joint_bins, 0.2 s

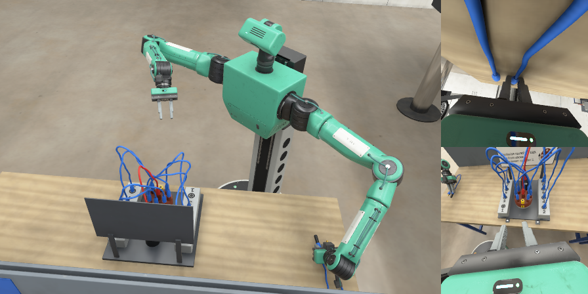R joints 101 73 -84 136 95 -52 12, 468 -179 316, 42 60 -68, 82 -57 0, 34. L joints 86 85 -120 81 126 -97 34, 320 584 16, -51 -57 -65, 75 -67 -1, 15. Torso joints 658. Base. Camera 1185 821 1219, -55 -51 -66, -71 71 4

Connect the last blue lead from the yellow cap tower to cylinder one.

128 128 128 128 128 128 128 78 135 137 134 142 115 129 137 1 128 128 128 128
